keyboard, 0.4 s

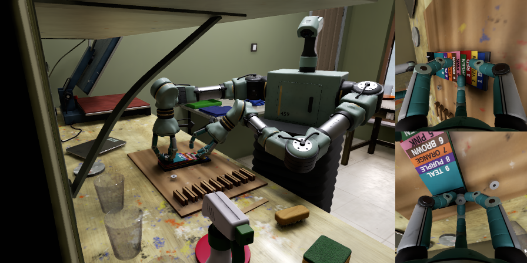R -114 381 844, 0 100 0, -36 0 -93, 17, tips 0 -18 146, 14 8 146, -14 8 146. L -5 399 935, -72 70 2, 46 45 76, 36, tips 0 26 146, 23 -13 146, -23 -13 147. Base. Camera 445, 0 32 95, 100 1 0

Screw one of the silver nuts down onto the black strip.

R> w1 q27 z8 thumb 0 -3 0 index 3 1 0 middle -3 2 0 L> z15
